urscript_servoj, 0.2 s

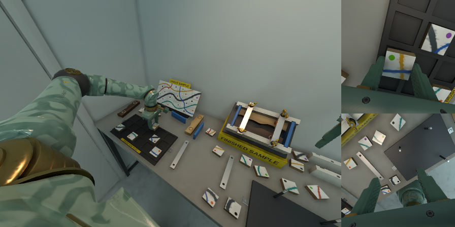R joints 127 38 -108 96 -101 109 -138, 478 -193 307, 0 1 -100, -39 -92 0, 64. L joints 105 62 -124 90 -106 76 -83, 470 420 55, -1 -1 -100, -100 -6 1, 45. Torso joints 359. Base. Head 36 39. Camera 129 50 546, 63 45 -63, 58 -81 0
servoj([2.2105, 0.6645, -1.8808, 1.6745, -1.7586, 1.8999, -2.4069]) # right
rq_move(107) # right
servoj([1.8317, 1.0868, -2.1665, 1.5687, -1.8447, 1.3218, -1.4461]) # left
rq_move(151) # left
set_torso([0.359])
set_base([0.000, 0.000, 0.0000])
set_head([0.6205, 0.6833])

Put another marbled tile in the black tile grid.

servoj([2.2103, 0.6653, -1.8810, 1.6756, -1.7588, 1.8999, -2.4065]) # right
servoj([1.8147, 1.0786, -2.1663, 1.5358, -1.8300, 1.3076, -1.5192]) # left
rq_move(174) # left
set_base([0.000, 0.000, -0.0001])
